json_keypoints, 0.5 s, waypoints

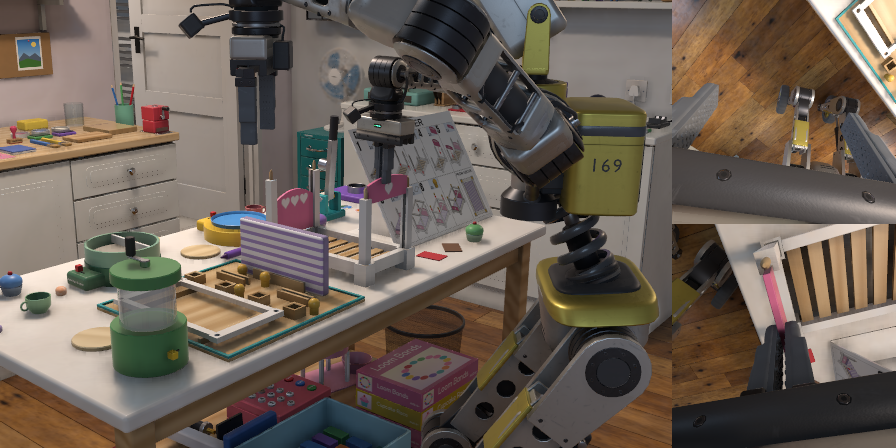R 291 -275 213, 2 -1 -100, 82 -57 2, 5. L 427 283 400, 0 0 -100, 0 -100 0, 110. Base. Camera 199 1369 580, 11 -96 -27, -99 -11 0
{"right": {"points": [288.9, -274.3, 332.9, 281.4, -268.0, 212.7, 301.6, -282.2, 213.2]}, "left": {"points": [426.8, 282.8, 520.1, 426.8, 217.7, 400.1, 426.8, 347.7, 400.0]}, "base": [0.0, 0.0, 0.000]}

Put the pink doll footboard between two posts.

{"right": {"points": [289.1, -274.4, 245.3, 283.5, -269.3, 125.2, 300.0, -280.9, 125.6]}, "left": {"points": [426.8, 282.7, 520.1, 426.8, 217.7, 400.1, 426.8, 347.7, 400.0]}, "base": [-0.1, 0.0, 0.000]}
